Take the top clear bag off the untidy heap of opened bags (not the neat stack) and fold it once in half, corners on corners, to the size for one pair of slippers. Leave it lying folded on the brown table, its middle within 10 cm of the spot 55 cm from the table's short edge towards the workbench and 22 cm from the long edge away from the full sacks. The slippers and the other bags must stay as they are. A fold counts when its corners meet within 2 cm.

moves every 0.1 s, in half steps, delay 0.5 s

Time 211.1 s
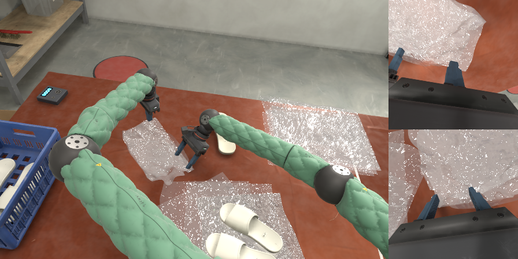C546 R506748441453581466441500581072e623680373 L469726480502600505441497581000e444640355

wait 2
L527504479499502503500
L550510460498504504500
L559512454498504504500
L555516459498504504500e509504511
L543534474497504502500
L525548492498504501500
L515558498500504500500
L513556499500504500500
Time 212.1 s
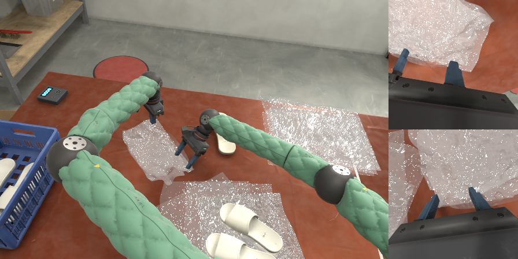C546 R506748441453581466441500581072e623680373 L475727476500600504443497582000e443640354

L509544499
L504528500
L503524501e521518522
L502522503e521514520
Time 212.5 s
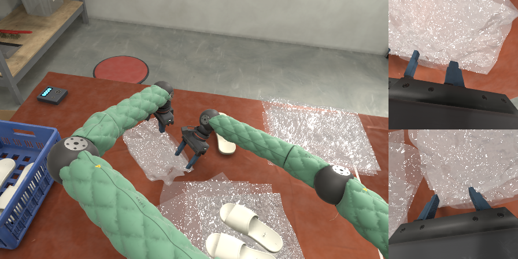C546 R506748441453581466441500581072e622681373 L484735470498600503445497584000e444641355

L495512510504500502500
L487502517507498503500
L485500518508498505500
L485500521509498506500
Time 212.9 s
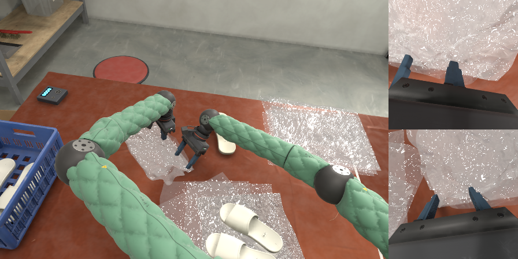C546 R506748441453581466441500581071e623680373 L485746471498600502447497585000e446646357

L483500522509498506500
L485500521508498505500
L485498521510498505500
L484498519509498506500
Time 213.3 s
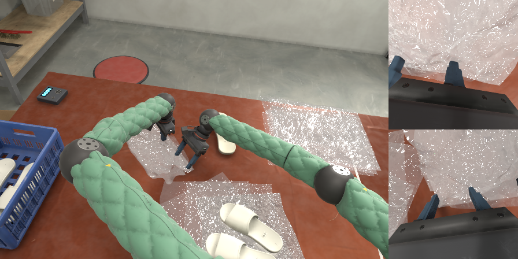C546 R506748441453581466441500581072e623681373 L484749473497600505446494584000e447646359

L488500512505498504500
hold
hold
hold
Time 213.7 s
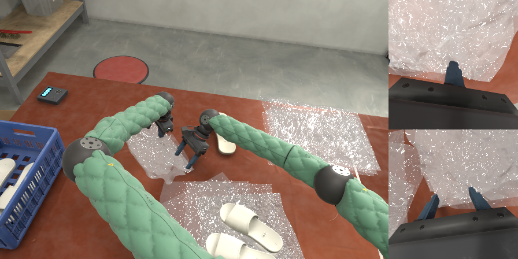C546 R506748441453581466441500581072e622681373 L481749478493599510446488583000e448647360

hold
hold
hold
hold
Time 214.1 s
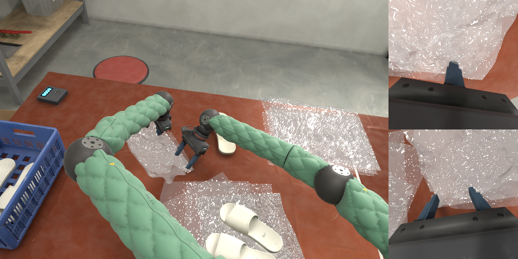C546 R506748441453581466441500581072e622681373 L479749481491599513445484582000e449647360

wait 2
L498500504500500500500
L494500509499498498500
L492500510496498498500
L491500508496500498500
L493500507496500498500
L491500508499498498500
L491500508499498498500
L490500511497498499500
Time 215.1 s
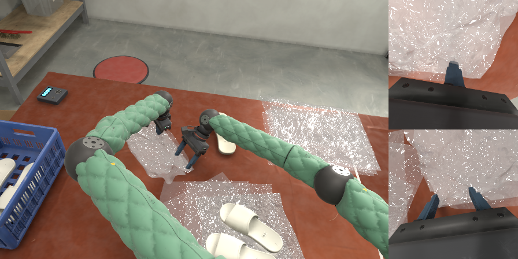C546 R506748441453581466441500581072e622681373 L478749482491599513444485582000e450647361

L491500512
L491500512500498500500
L490500511e526516524
L488500512500500500500e528514523
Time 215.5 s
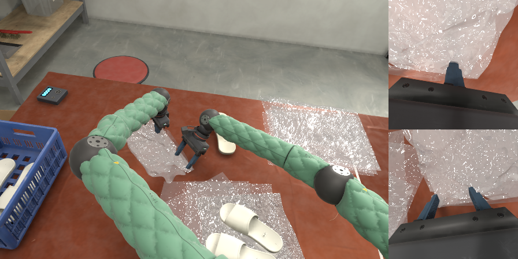C546 R506748441453581466441500581072e622681373 L477749484494599510443488582000e451648363

L490500513
L490500513500498500500
L491502512
L490502513
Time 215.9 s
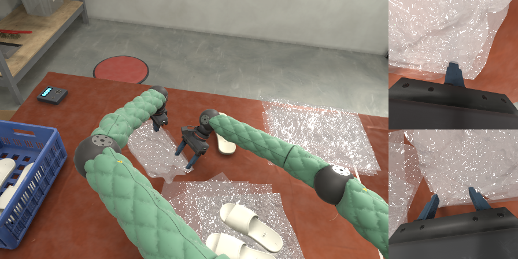C546 R506748441453581466441500581072e622681373 L475749486495600508442491581000e454650365

hold
hold
hold
hold
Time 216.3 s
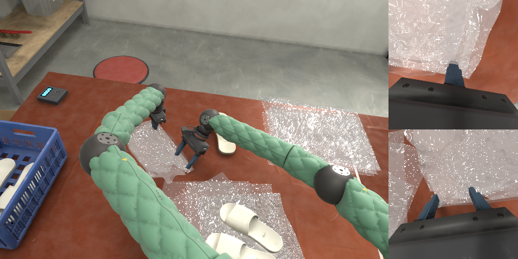C546 R506748442453581466441500581072e622680373 L473749489495600506442492581000e456650367

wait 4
L500498496500500500500
L505492490499500498500
L505478490499500498500
L503464493
L501458494499500498500
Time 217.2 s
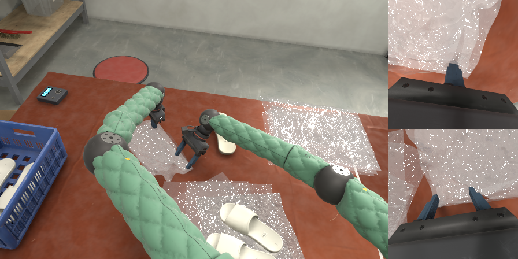C546 R506748442453581466441499581072e622681373 L472749491496600506441492581000e458651368

L500456493
L484450489e501488502
L470448486
L477464489
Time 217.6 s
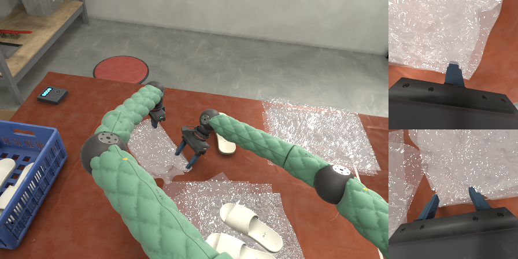C546 R506748442453581466441499581072e623680373 L473747490497600505441494581000e456650367

hold
L502496499498500501500
R504504495
hold
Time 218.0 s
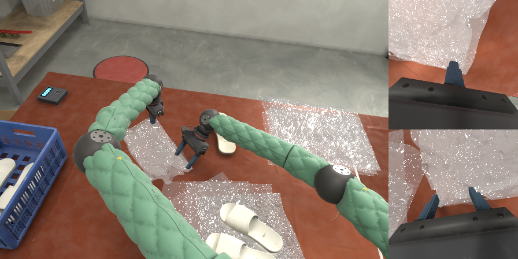C546 R506748442453581466441499581072e623680373 L470737488498600505441495581000e454646365

hold
hold
hold
L510514487502500499500
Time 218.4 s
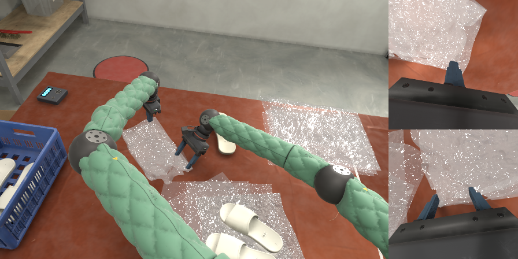C546 R506748442453581466441499581072e623680373 L468735487497600504441495581000e452644363

L517530478502500496500
R503504493 L506532491
L497524511
L497514518
R504504495 L498506515
L498502515
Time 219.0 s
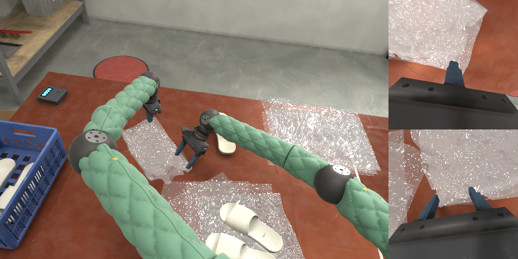C546 R506748442453581466441499581072e623680373 L469736486498600504441495581000e451644363

L495502515
L499504514
L502508515
R503504493 L502510515
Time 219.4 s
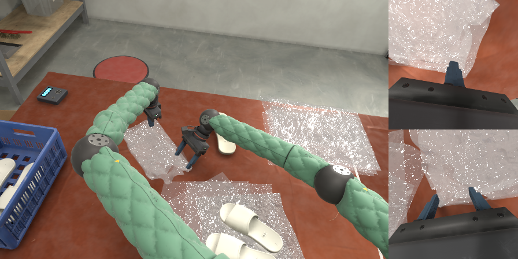C546 R506748442453581466441499581072e623680373 L469743487499600505441496581000e453648364

L502510515
L505508511
L504510507
L503512505e537524526
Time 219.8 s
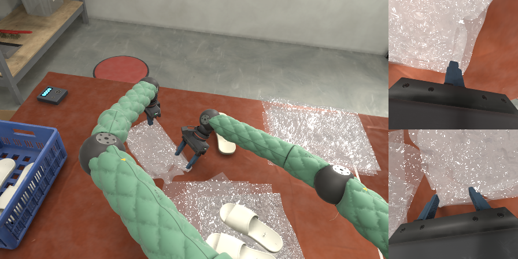C546 R506748442453581466441499581072e623680373 L468744491499600505441496581000e456650367

L505510504
hold
L502504499
hold
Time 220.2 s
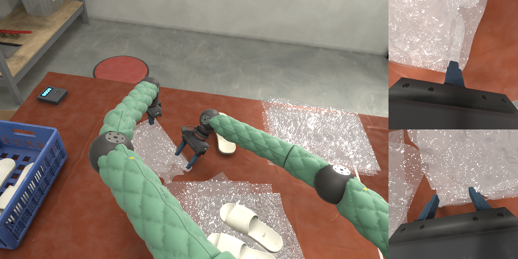C546 R506748442453581466441499581072e623680373 L469747495499600505441496581000e461653371

hold
hold
hold
hold
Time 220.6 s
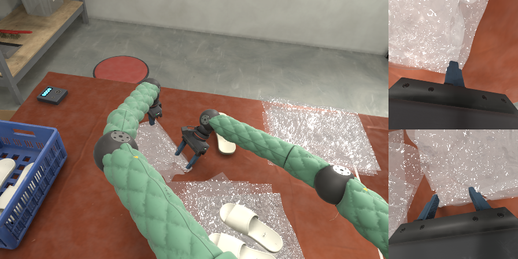C546 R506748442453581466441499581072e623681373 L469749496499600505441496581000e463653372

hold
hold
hold
hold
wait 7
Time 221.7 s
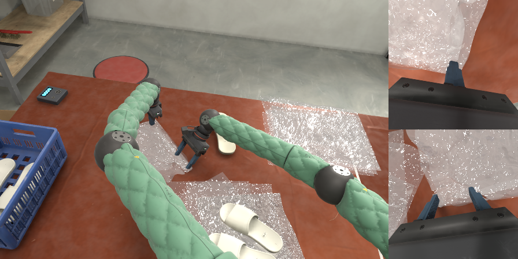C546 R506748442453581466441499581072e623681373 L469749496499600504441496581000e463653373

hold
hold
hold
hold
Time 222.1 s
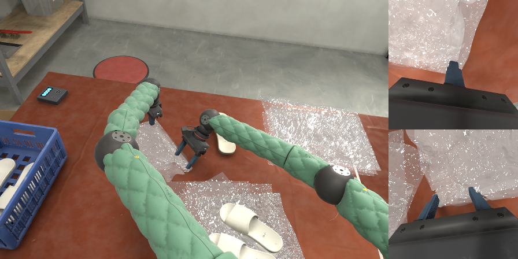C546 R506748442453581466441499581072e623681373 L469749496499600504441496581000e463653373

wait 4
L501502497
L502500496
L506500501
L508500505
L510500505
R504504495 L510500505
L510500505
L510500505
L511500507
L511500507
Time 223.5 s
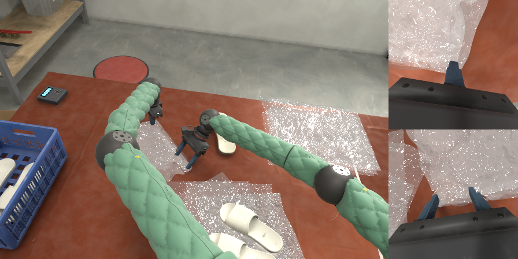C546 R506748442453581466441499581072e623681373 L470749497499600505441496581000e464654373

R503504493
hold
hold
hold
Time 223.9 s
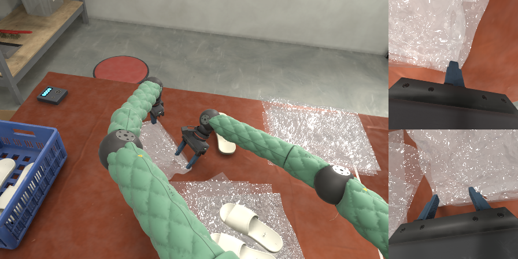C546 R506748442453581466441499581072e623681373 L472749498499600504441496581000e466654374

L502490499
L502480496
L501474494
L498468492
L484448477499500503500e490484492
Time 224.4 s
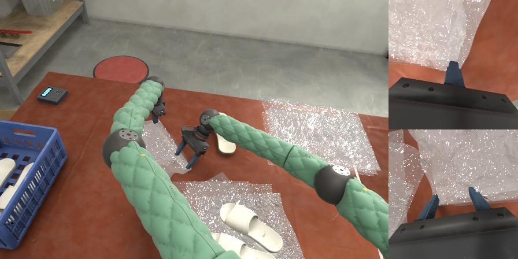C546 R506748442453581466441499581072e623681373 L473749499499600504441496581000e467654375

L468432463e472470482
L475450471
L493478488498500501500
R504504495499500498500 L502496499
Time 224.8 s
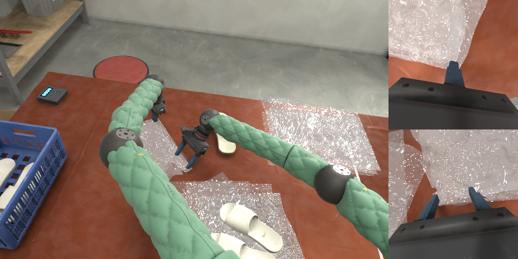C546 R506748442453581466441499581072e623681373 L473746499499600505441495581000e466653374

L502498499
hold
L501494497
hold
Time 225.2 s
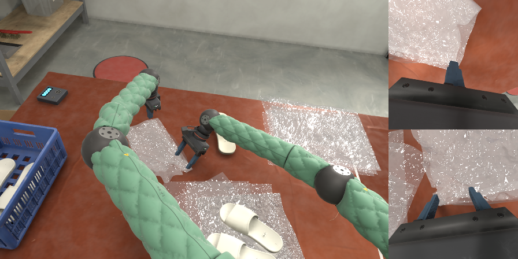C546 R506748442453582467441499581072e623681373 L468736494498600505441495581000e458646369

R503504493 L501494497
L501494497
hold
hold
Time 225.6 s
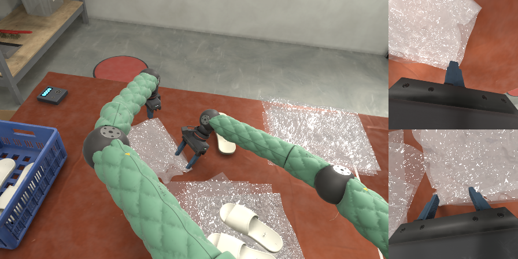C546 R506748442453581467441499581072e623681373 L468736494497600504441495581000e458646369

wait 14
L498494497500524500514
L494494494499548503520
L491496494499556503500
L492496495499558503510
L492496495498556504500e520514514
L492494495497556502510e522512517
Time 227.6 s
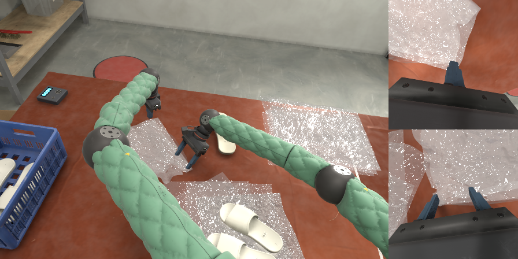C546 R506748442453581467442499581072e624681373 L468736494497600504441495581000e458645369

L492494495498556501500e519514516
R504504495 L491496494499556503506
L492496495499554503500
L494504494499556503506
